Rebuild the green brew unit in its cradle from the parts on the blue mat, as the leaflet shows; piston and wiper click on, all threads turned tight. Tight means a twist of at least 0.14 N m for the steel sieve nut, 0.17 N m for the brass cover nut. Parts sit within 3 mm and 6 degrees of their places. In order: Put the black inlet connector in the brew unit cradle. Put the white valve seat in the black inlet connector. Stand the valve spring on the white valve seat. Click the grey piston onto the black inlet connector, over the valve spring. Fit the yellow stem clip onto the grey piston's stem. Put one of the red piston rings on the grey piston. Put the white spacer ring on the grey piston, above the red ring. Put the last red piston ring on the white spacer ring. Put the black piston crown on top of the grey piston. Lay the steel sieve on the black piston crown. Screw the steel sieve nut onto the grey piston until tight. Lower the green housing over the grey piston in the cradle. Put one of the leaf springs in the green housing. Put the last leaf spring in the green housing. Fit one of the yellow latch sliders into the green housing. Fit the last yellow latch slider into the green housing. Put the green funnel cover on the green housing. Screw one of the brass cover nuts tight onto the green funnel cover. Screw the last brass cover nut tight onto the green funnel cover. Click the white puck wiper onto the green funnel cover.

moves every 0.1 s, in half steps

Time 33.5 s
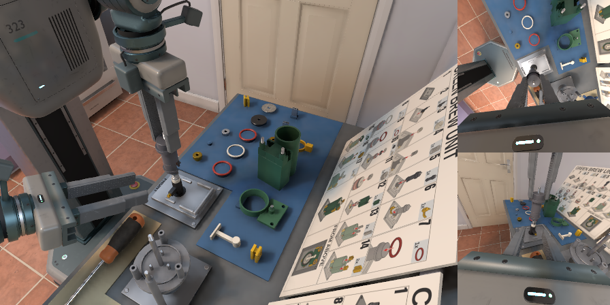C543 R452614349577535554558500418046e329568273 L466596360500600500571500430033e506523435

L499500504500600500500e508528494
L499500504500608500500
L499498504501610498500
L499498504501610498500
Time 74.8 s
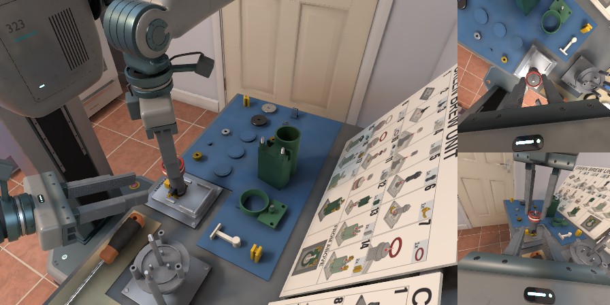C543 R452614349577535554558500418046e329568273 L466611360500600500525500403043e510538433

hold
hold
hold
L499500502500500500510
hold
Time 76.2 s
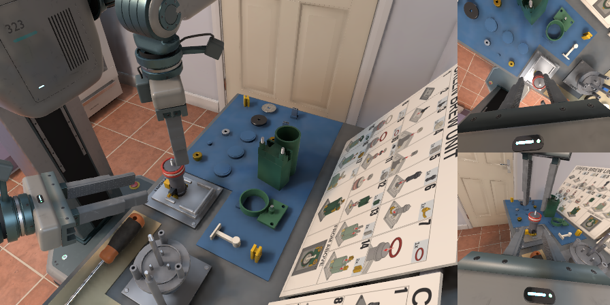C543 R452614349577534554558500418046e329568273 L472607367500600500525500403053e513536441

L578528600
L578530600
L578532600e532526617
L578532600
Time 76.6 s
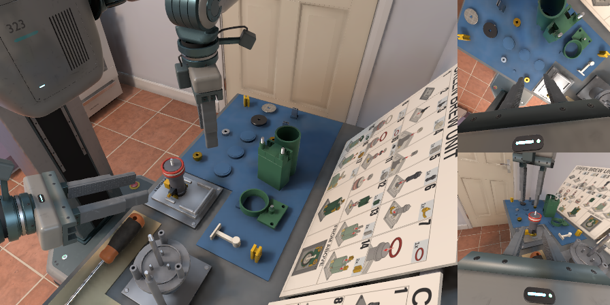C543 R452614350577535554558500418046e329568273 L483611381500600499525499403053e520540461

L580532601
L580532601
L580532601
L578532600e502526613
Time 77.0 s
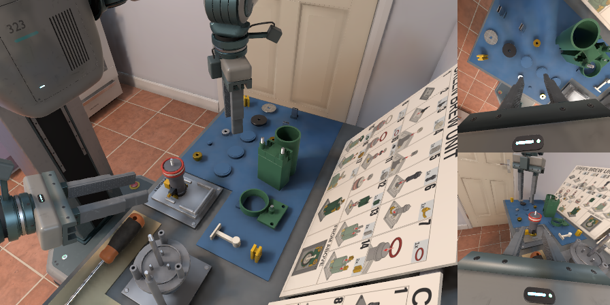C543 R452614350577535554558500418046e329568273 L497617397500600499525500403053e522545481

L575530597
L571528590
L557530572
L539530552
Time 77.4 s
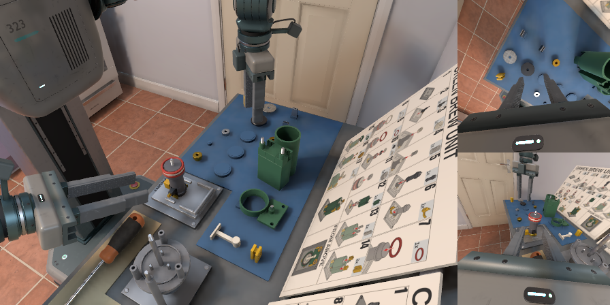C543 R452614350577535554558500418046e329568273 L509622413500600500525500403053e521549499

L521522529
hold
L501502504
hold
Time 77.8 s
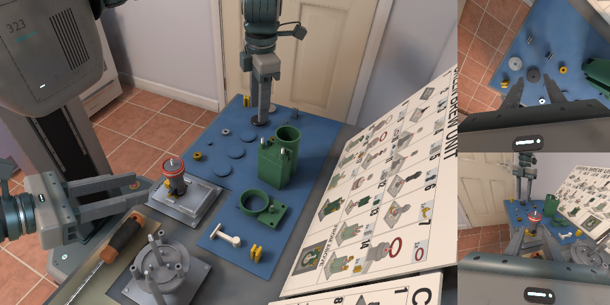C543 R452614350577535554558500418046e329568273 L513626418500600500525500403053e521551502

hold
L499514502
L499528502
L499538502
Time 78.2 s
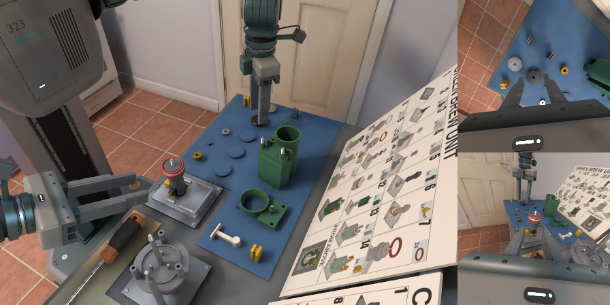C543 R452614350577535554558500418046e329568273 L513629418500600500525500403053e521552502

L501534502
L499522502
hold
hold
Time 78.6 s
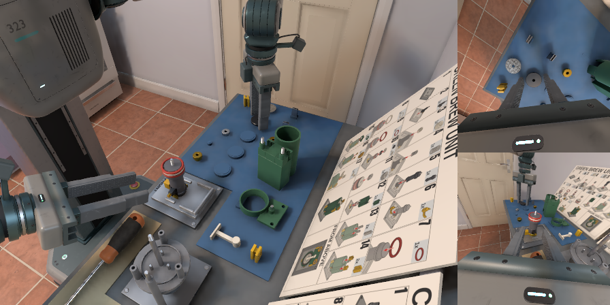C543 R452614350577535554558500418046e329568273 L513632418500600500525500403053e521555502

hold
L499498502500500500481
hold
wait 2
L498494501
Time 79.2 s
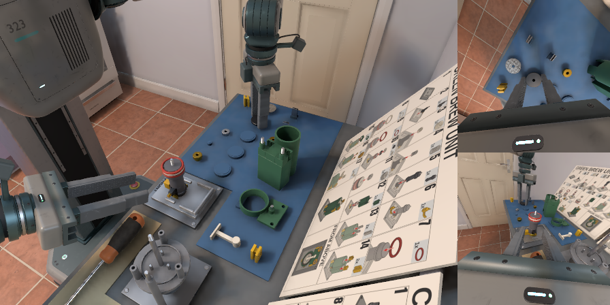C543 R452614350577535554558500418046e329568273 L513632418500600500525500403041e521555502

L498476501
L494454498498500499490e498474499
L477440477e501462473
L456438450500500500500
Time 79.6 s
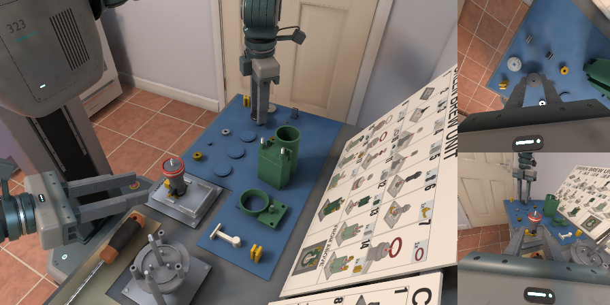C543 R452614350577535554558500418046e329568273 L512627417500600499525499403040e521552502

L436446424
L425454411
L421460403
L418460405e496466381
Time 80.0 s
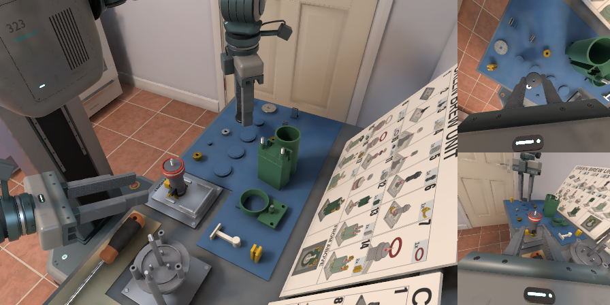C543 R452614350577535554558500418046e329568273 L501619403500600500525500403040e522546485

L418460405
L418460405
L418460405
L418460405
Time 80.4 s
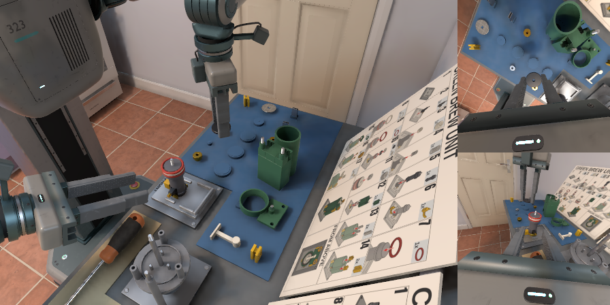C543 R452614350577535554558500418046e329568273 L488612387500600501525500403040e520540465

L420460405
L420462405e459468385
L422462408e456470390
L426466413
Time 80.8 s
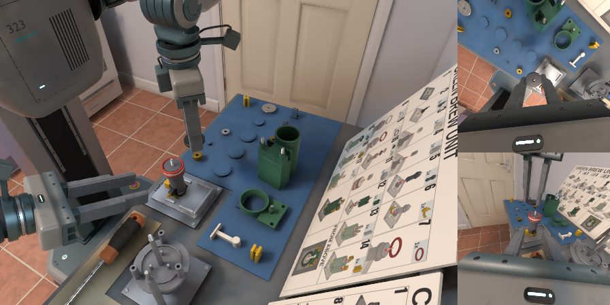C543 R452614350577535554558500418046e329568273 L475606370500600501525501403040e514535446

L440478432
L458492451
L476500475
hold
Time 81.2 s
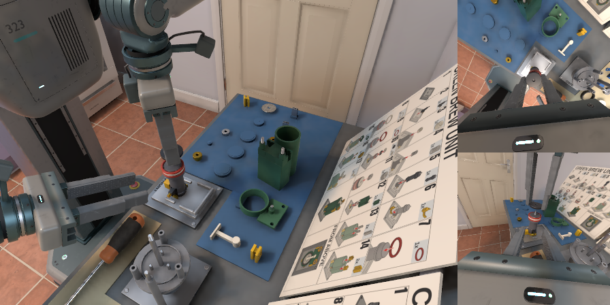C543 R452614349577534554558500418046e329568273 L467604361500600500525500403040e509533434

L496500499
hold
hold
L498506501
L498512501
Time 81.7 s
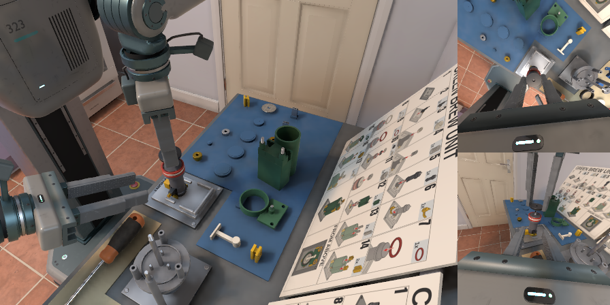C543 R452614350577535554558500418046e329568273 L467604360500600500525500403040e509534434

L499518504
L499518504
hold
hold
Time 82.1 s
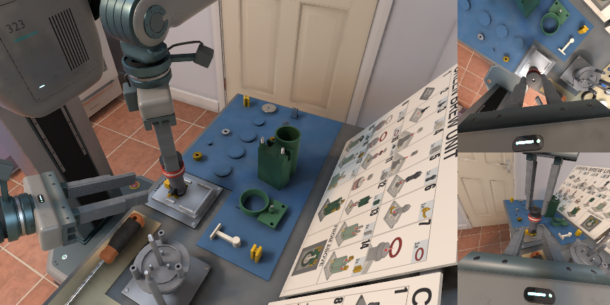C543 R452614349577535554558500418046e329568273 L466607360500600500525500403040e509536433

L499500502
hold
hold
L499510504
L499520504
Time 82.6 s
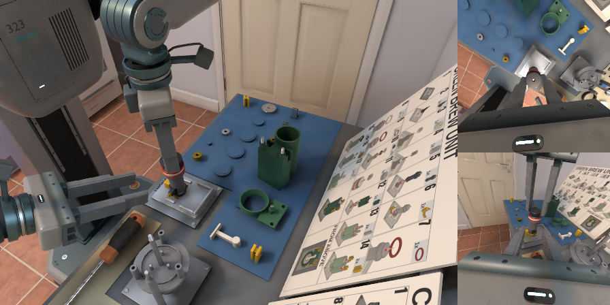C543 R452614349577535554558500418046e329568273 L466608360500600500525500403040e509536433

L499520504
L499512502500500500511
hold
hold
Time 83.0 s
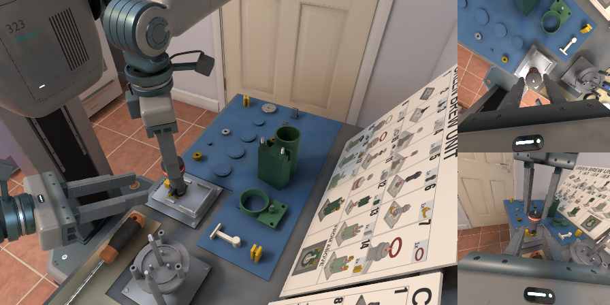C543 R452614349577535554558500418046e329568273 L466611360500600500525500403051e509538433

hold
L499494502
L499474502
L504456507
L522458533
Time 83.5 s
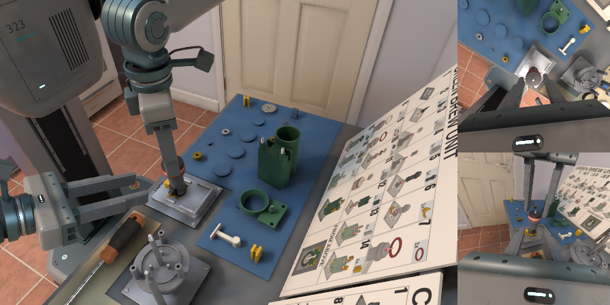C543 R452614349577535554558500418046e329568273 L467608360500600500525500403051e509536433

L545478564
L566504591e543504599
L578520602
L580528607
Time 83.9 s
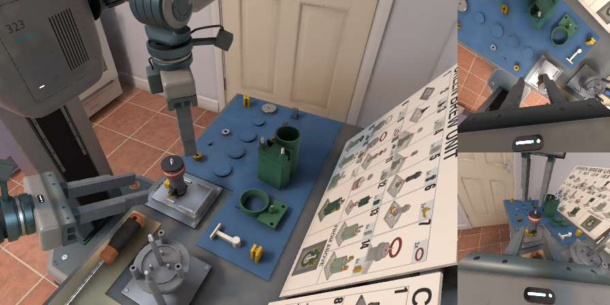C543 R452614350577535554558500418046e329568273 L476606372500600500525500403051e515535447

L580530609
L580530609
L580532609
L580532609e519528628
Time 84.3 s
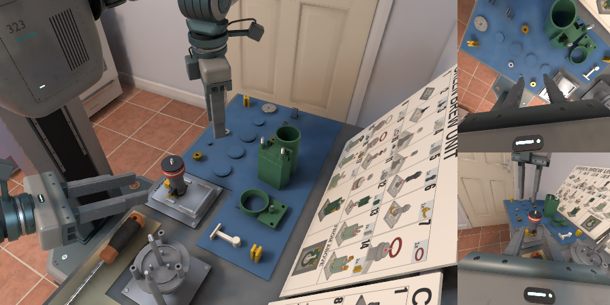C543 R452614350577535554558500418046e329568273 L489612389500600500525500403051e521541469

L582532610e511526625
L582532610e504526628
L580532609e498528626
L580532609
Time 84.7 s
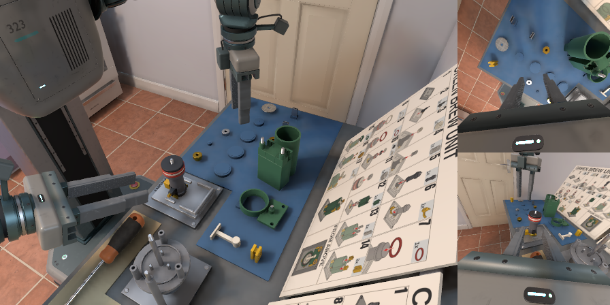C543 R452614350577535554558500418046e329568273 L501616405500600500525500403051e522545490

L580532607
L577530604
L572530599
L557530580
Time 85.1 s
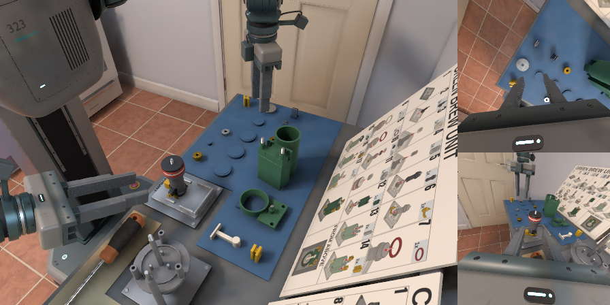C543 R452614350577535554558500418046e329568273 L515623425500600500524500403051e519550510

L542530557
L524522534
hold
hold
